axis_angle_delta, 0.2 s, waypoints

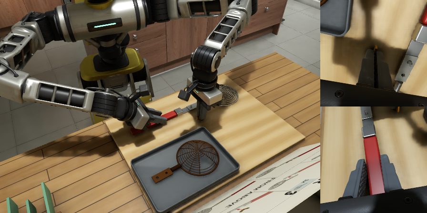R 408 99 892, -16 75 -64, 98 21 1, 23. L 443 228 895, 0 0 -100, -98 -21 0, 2. Base. Camera 952 -34 1468, -71 18 -69, 29 96 -5

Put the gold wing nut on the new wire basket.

right position: -0.1 0.0 -0.3; rotation: -0.90 -0.10 0.42 0.4; gripper: 0.0
left position: 0.0 0.0 0.6; rotation: -0.03 0.02 -1.00 0.2; gripper: 0.0
base: 0.0 0.0 0.0
